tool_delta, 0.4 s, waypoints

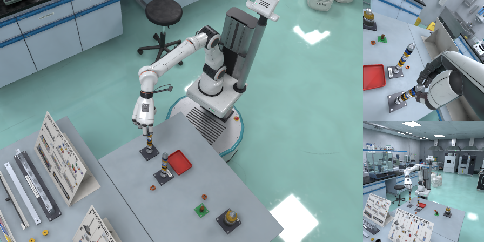R -52 1535 941, 1 100 1, -10 1 -100, 20, tips 21 44 176, 34 85 178, 9 85 177, -15 61 79, -31 60 72. Base. Camera 1805, 6 84 54, 100 -8 0

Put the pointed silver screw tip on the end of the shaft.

R501499501499498552485t502515496i498492497m500494498r500500500l501500500
